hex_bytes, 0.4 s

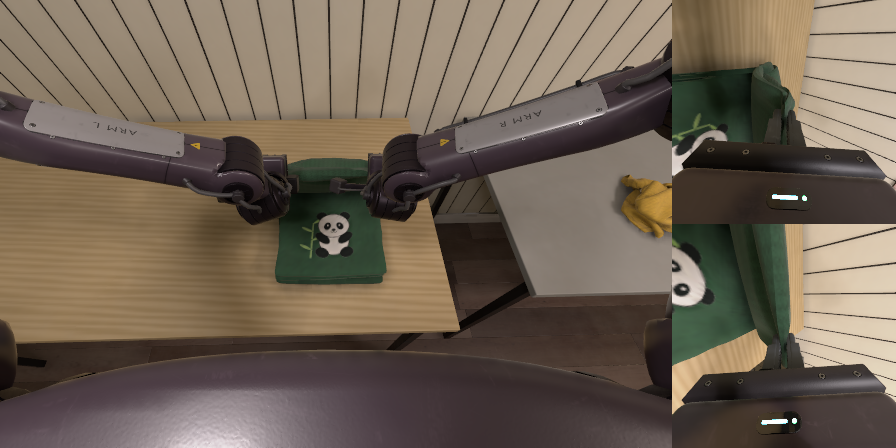R 87 492 443, -1 59 81, -1 -81 59, 7. L -122 493 440, -1 59 80, -1 -80 59, 7. Base. Head 0 58. Camera 706, 0 85 53, 100 0 0

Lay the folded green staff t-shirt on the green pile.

8056C27C47EE801803F308006CC7BC7ED7FE801F2D800800800800800
